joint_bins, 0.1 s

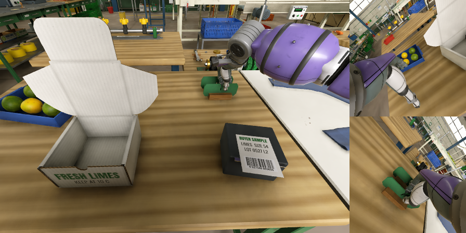R joints 123 48 -83 79 56 -70 36, 689 -317 52, -1 -21 -98, 100 -8 1, 4, tips 15 37 124, 21 54 126, 4 56 125, -12 55 122. L joints 127 85 -62 103 94 -81 5, 489 402 193, 0 0 -100, -97 25 0, 96, tips 15 12 123, 21 -106 124, 4 -106 125, -13 -107 122. Torso joints 266. Base. Head -12 41. Camera 210 -17 356, 74 -16 -66, -21 -98 0

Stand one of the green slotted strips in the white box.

129 128 129 128 129 126 127 0 128 127 128 128 128 128 128 127 128 128 128 128 128 128 128 128 128 128 128 255 128 128 128 128 128 128 128 128 128 128 128 128 128 128 128 128 128 128
